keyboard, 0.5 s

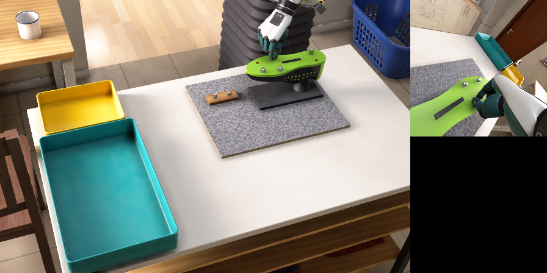R 257 1087 1445, 0 100 0, -65 0 -76, 0, tips 23 48 120, 17 54 125, 7 44 65, -10 42 58, -22 41 52. Base. Camera 2097, 3 71 70, 100 -4 0

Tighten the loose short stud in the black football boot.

> r2 w1 q1 z14 thumb 0 -13 0 index -2 9 0 middle 0 1 1
